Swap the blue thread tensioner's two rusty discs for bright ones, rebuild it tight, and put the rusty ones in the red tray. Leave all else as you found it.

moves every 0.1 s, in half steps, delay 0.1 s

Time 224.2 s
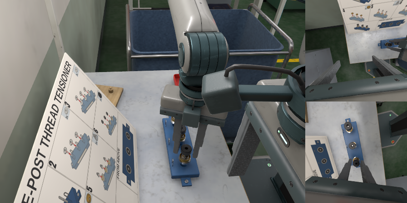C541 R527624344500600500599500484034e528541428 L538582285500600500490500599128e615500250

R501498504500348500500
R501498502500350500500
R501498502500350500500
R501500502500350500500
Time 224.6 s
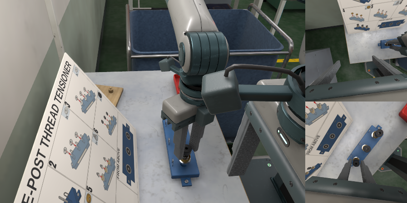C541 R527624344500600500578500563034e527544429 L538582285500600500490500599128e615500250

R503498503500348500500
R503498503500348500500
R503498503500348500500
R501498502500348500500
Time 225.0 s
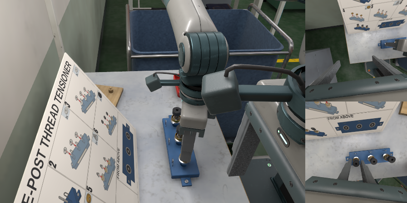C541 R527624344500600500506500600034e526547429 L538582285500600500490500599128e615500250

R501498502500350500500e500508500
R501498502500350500500
R503498503500356500500
R503498503500394500500
